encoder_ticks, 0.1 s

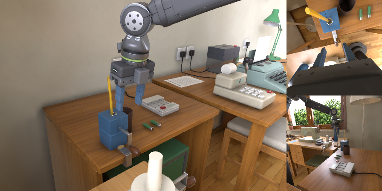R joints -34 48 64 -4 62 35, 592 361 924, 13 0 -99, 1 -100 0, 56. Camera 163 694 1169, 69 -62 -38, -65 -76 4
1666,2594,2777,1997,2750,2446,56

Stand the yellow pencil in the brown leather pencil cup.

1683,2624,2696,1980,2771,2434,56
